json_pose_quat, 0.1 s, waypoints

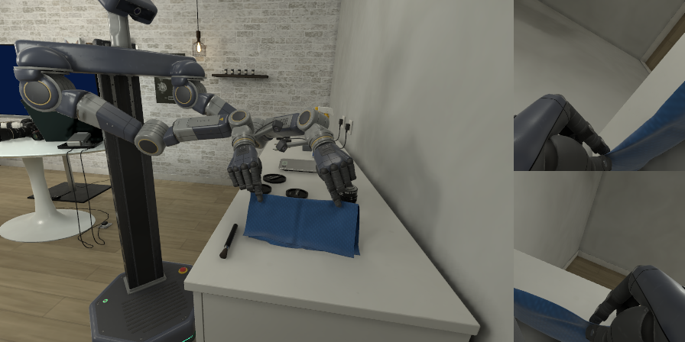R 593 175 96, 43 5 -90, 67 -69 29, 0, tips 15 40 125, 16 54 126, 6 45 63, -10 43 56, -22 42 51. L 728 300 106, 45 8 -89, -68 68 -29, 0, tips 12 -39 125, 17 -52 126, 6 -45 63, -10 -43 56, -22 -42 51. Camera 1041 -164 346, -77 56 -31, 58 81 3
{"right": {"position": [0.593, 0.175, 0.096], "rotation": [0.067, 0.893, 0.390, 0.213], "gripper": 0.000, "thumb": [0.015, 0.040, 0.125], "index": [0.016, 0.054, 0.126], "middle": [0.006, 0.045, 0.063], "ring": [-0.010, 0.043, 0.056], "little": [-0.022, 0.042, 0.051]}, "left": {"position": [0.728, 0.300, 0.106], "rotation": [0.229, -0.397, 0.887, -0.059], "gripper": 0.000, "thumb": [0.012, -0.039, 0.125], "index": [0.017, -0.052, 0.126], "middle": [0.006, -0.045, 0.063], "ring": [-0.010, -0.043, 0.056], "little": [-0.022, -0.042, 0.051]}}

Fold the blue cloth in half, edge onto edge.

{"right": {"position": [0.629, 0.139, 0.132], "rotation": [0.075, 0.890, 0.394, 0.218], "gripper": 0.001, "thumb": [0.016, 0.053, 0.121], "index": [0.018, 0.040, 0.121], "ring": [-0.011, 0.043, 0.055], "little": [-0.021, 0.041, 0.052]}, "left": {"position": [0.764, 0.266, 0.140], "rotation": [0.228, -0.398, 0.886, -0.066], "thumb": [0.016, -0.054, 0.120], "index": [0.018, -0.040, 0.121], "little": [-0.021, -0.041, 0.052]}}
